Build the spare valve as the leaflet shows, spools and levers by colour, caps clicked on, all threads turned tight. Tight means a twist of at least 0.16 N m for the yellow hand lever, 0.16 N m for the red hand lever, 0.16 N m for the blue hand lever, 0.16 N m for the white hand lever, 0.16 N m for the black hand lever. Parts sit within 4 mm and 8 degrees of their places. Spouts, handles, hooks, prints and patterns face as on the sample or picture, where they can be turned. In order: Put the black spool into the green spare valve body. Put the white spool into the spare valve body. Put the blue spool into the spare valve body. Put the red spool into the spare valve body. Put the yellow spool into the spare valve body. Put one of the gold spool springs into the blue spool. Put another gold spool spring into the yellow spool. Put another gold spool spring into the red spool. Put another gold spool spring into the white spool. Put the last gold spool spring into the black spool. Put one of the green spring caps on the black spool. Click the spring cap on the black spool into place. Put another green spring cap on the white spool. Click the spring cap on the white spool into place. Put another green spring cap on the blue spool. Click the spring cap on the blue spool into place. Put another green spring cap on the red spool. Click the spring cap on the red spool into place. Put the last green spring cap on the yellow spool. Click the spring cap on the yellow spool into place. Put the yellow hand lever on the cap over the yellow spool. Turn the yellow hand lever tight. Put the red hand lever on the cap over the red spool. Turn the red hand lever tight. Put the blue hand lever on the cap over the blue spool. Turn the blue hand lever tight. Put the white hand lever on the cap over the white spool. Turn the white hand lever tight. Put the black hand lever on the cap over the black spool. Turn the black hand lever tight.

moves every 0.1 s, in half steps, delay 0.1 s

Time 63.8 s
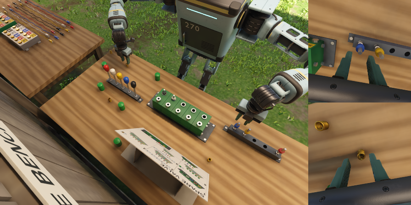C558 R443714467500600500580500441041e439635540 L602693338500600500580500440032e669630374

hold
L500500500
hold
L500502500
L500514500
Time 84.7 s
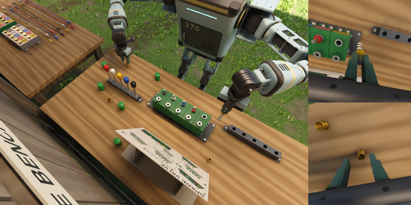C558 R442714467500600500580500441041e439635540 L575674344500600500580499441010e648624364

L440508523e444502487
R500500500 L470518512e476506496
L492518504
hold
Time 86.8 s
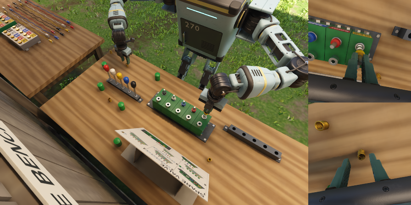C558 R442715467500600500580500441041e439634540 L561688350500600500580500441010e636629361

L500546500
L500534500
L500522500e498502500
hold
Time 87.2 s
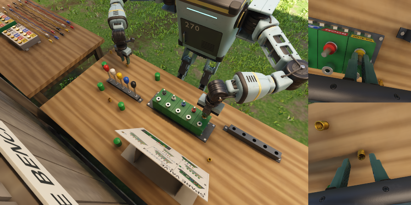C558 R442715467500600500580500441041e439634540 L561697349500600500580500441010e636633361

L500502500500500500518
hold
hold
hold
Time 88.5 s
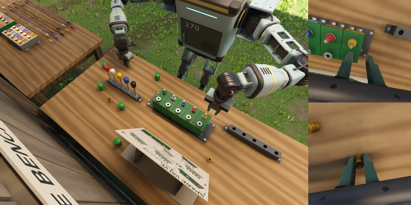C558 R443723466500600500580500441018e439637537 L567681345500600500581500441028e640627362

R500500500 L528528478500498500500e520504504
R500498500 L510526492
R502484498 L502516500
R510468492
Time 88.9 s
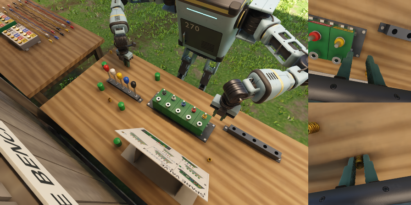C558 R444722466500600500580500441017e439637537 L572686341500600500581500442028e645628363

R538460473
R567460451
R581462441e487498436
R583462437e489496424
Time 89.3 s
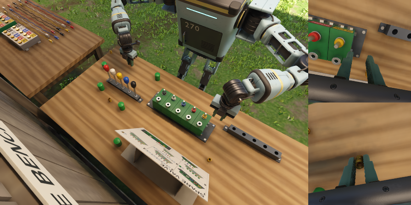C558 R454714459499600500580500441017e438637533 L572686341500600500581500442028e645628363

R585464437e493498418
R587464437500500498500e497500410
R587464439e502498408 L500502500
R585462439
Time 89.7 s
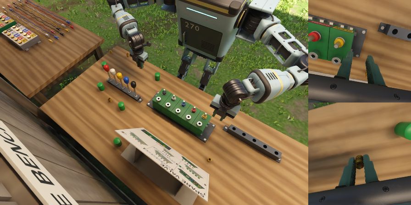C558 R472706446500600500580500441017e436636515 L572686341500600500581500442028e645628363

R587462437
R587464437
R587462437
R585464439e538484401
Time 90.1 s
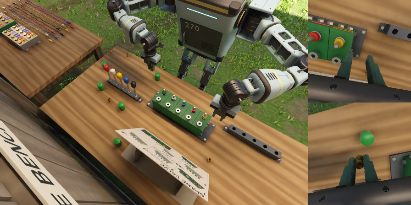C558 R493697431500600500580500441017e442636487 L572686341500600500581500442028e645628363

R585464437
R585464439
R587464439
R585462437
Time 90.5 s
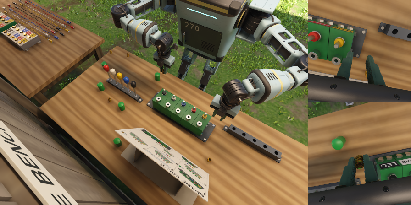C558 R512689417499600500580501440017e453632466 L572686341500600500581500442028e645628363

R583464439e567478423
R579466443e567476433
R561474459
R538484473
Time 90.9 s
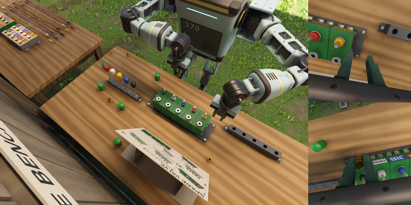C558 R528682406499600500580501441017e467628452 L572686341500600500581500442028e645628363

R516492486500500498500
hold
R500500500
hold
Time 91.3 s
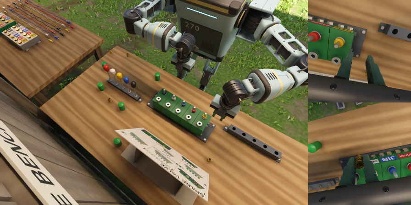C558 R531681404500600500580500441017e469628450 L572686341500600500581500442028e645628363

hold
B504504500
B512512500
B521520500
B528526500
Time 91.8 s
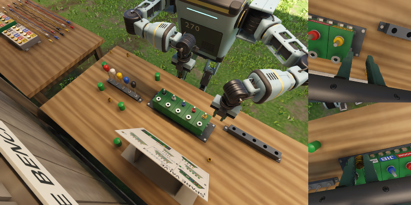C558 R531680401500600499580500441017e470628444 L573685338500600499581500442028e646628357

B532529500
B533530500
B532530500
B529527500
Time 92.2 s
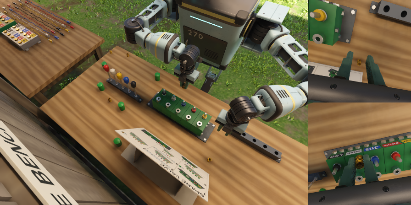C558 R534681381500600500580500441017e472628425 L575686318500600500581500442028e648628338

B523521500
B515514500
B507507500
hold
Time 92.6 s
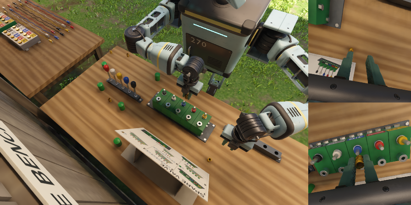C558 R535681368500600501580500441017e474628414 L577687305500600500581500442028e650628327

hold
hold
hold
hold
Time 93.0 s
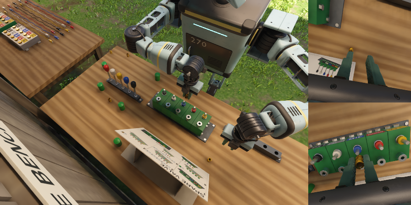C558 R535681369500600500580500441017e474628415 L577686306500600500581500442028e650628328

hold
hold
R498514500 L492516498
R494530500 L484536492
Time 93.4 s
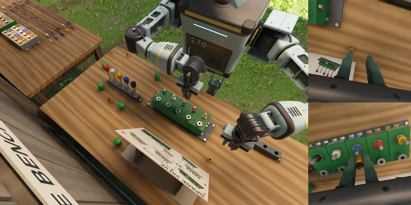C558 R535682369500600500580500441017e474628415 L576687305500600500581500442028e649628327

R492536500 L472562488500502500500
R492532500 L460582483
R496520502 L456592481
L458590481500502500512e444536495
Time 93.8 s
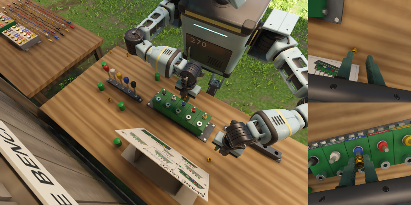C558 R534688369500600500580500440017e473632416 L569704302500600500581500441028e640636326

R500500500 L468568485e454526497
L478544490
L490522496
hold
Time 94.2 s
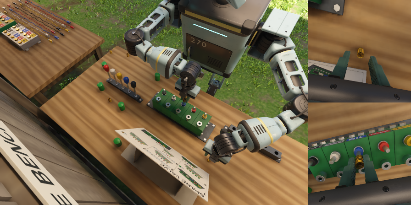C558 R534688369500600500580500441017e473632416 L564715299500600501580500440040e632640326

hold
R498506502500500502500
R498514502498500502500
R498520502
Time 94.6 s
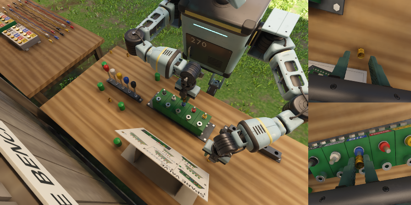C558 R533690369499600499580500441017e473633416 L564715299500600500580500440040e633640326

R498526502
R500528500
R500524500
R500512500
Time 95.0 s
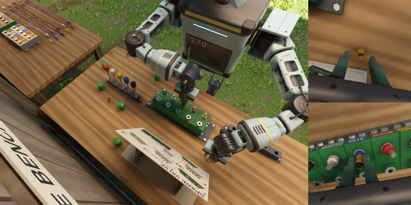C558 R533695369499600499580500441017e472635416 L564715299500600500580500440040e633640326

R500504500
hold
hold
R500504500502500500515
hold
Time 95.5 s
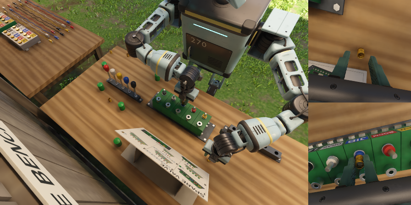C558 R533695369499600499580500441021e473636416 L564715299500600500580500440040e633640326

R500502500500500500500
hold
R500490500 L500504498
R500476500 L500510496
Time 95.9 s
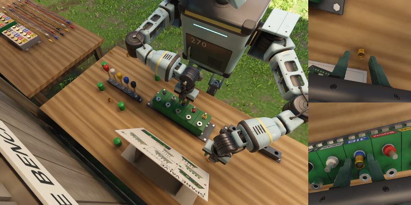C558 R533696369499600499580500441032e473636416 L564715299500600500580500440040e633640326

R498452498 L502524494
R496422498e496452500 L502538494
R480410500500502500500e488444508 L502538498
R456414499500504500500 L500528500
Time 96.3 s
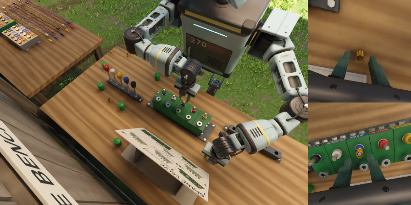C558 R531680369499600499580500440032e471627417 L564721298500600500580500440040e631643326

R432440501500510500500 L500518502498500500460
R410474501502518500500 L498506500
R398504498502522500500
R396524498500522500500
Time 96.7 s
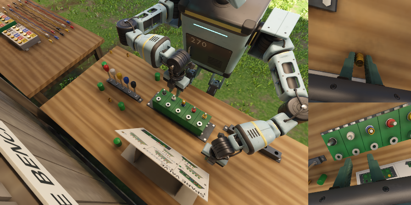C558 R516672369499600500574501433032e465623423 L564724298500600500580500440018e631644326

R398534498500520500500
R398536498500518500500e465514545
R400534500500518500500e469510543 L500490500
R400532500500518500500e473512542 L500474502
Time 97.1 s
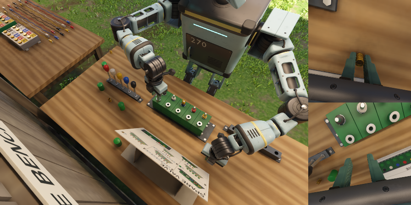C558 R494679369500600500563500422032e456627434 L564724298500600500580500440017e631645326

R400536504500518502500 L498454518
R402538510500518502500 L497438546
R402538516500520500508 L497432572
R404536522500520500500 L495436588e520468498
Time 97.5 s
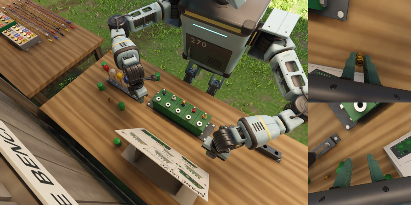C558 R469688370500600500550500413036e449632445 L563711307500600499580500440017e636639326

R408538528500518500500 L492442594e510470498
R409540533498518502500 L492444596
R409542539500518502500 L492444596
R409540543500518500500e487510542 L490442598
